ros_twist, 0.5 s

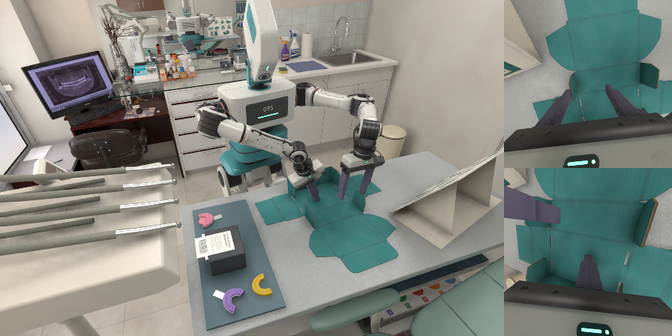R 472 41 16, 5 38 -93, -11 -92 -38, 0. L 567 124 80, 0 -5 -100, -11 -99 5, 86. Base. Camera 1100 -512 742, -75 33 -58, 43 90 -4

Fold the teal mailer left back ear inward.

right_twist: {linear: {x: 0.000, y: 0.000, z: 0.000}, angular: {x: 0.00, y: 0.00, z: 0.00}}
right_gripper: {position: 0.000}
left_twist: {linear: {x: -0.010, y: -0.091, z: -0.053}, angular: {x: 0.00, y: 0.00, z: 0.00}}
left_gripper: {position: 0.085}
cmd_vel: {linear: {x: 0.000, y: 0.000}, angular: {z: 0.000}}
